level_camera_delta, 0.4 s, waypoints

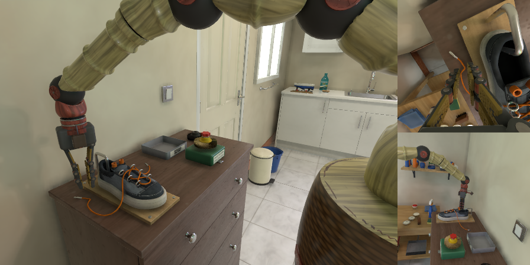R -347 368 581, 1 100 -1, 80 0 60, 16. Base. Camera 440, 0 33 94, 100 -1 0

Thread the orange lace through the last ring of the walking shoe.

R502524500500453500500 B500500500
